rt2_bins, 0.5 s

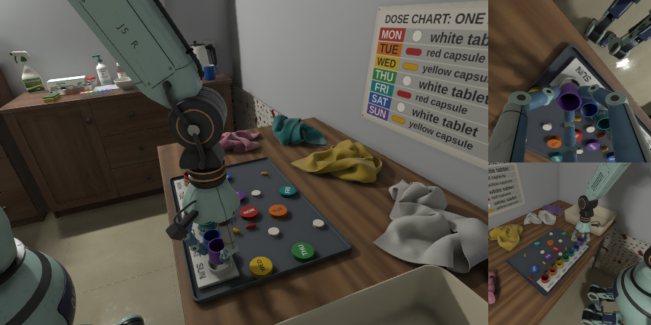R 304 -167 844, 0 1 -100, 0 100 1, 32, tips 0 -24 146, 20 12 146, -22 12 146. Camera 157 -511 1220, 47 74 -48, 83 -56 -6

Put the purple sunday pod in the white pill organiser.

0 126 128 122 128 128 128 223 128 128 128 129 128 129 128 128 128
